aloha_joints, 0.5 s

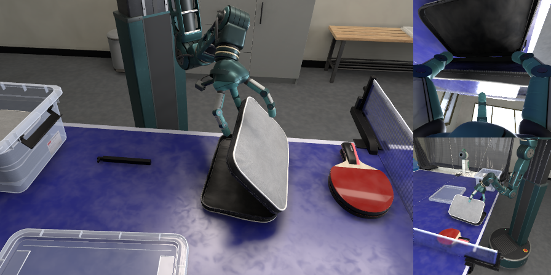R joints 5 6 129 -33 -101 -98, 476 -74 163, 51 10 -85, 1 99 12, 121, tips 0 -69 152, 60 35 152, -60 34 153. Torso joints 673. Camera 894 -543 601, -60 49 -63, 63 78 0
[0.088, 0.097, 2.247, -0.570, -1.770, -1.709, 0.82, 0.000, -0.069, 0.152, 0.060, 0.035, 0.152, -0.060, 0.034, 0.153, 0.673]

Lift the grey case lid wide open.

[-0.274, 0.320, 2.002, -0.934, -1.881, -1.812, 0.82, 0.000, -0.069, 0.153, 0.060, 0.035, 0.153, -0.060, 0.034, 0.153, 0.673]
